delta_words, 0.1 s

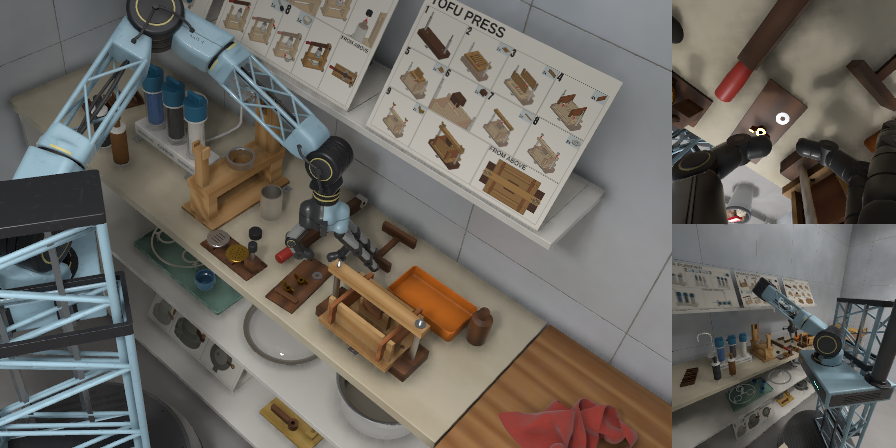R 83 1351 1257, 1 99 -10, 100 -1 -2, 28, tips 0 -27 158, 30 123 158, 0 25 160, -30 124 157. Camera 1422, 6 70 71, 100 -9 0

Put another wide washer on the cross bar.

R down 23 away 6 cw 5t500500500i500502499m500499500r500500501
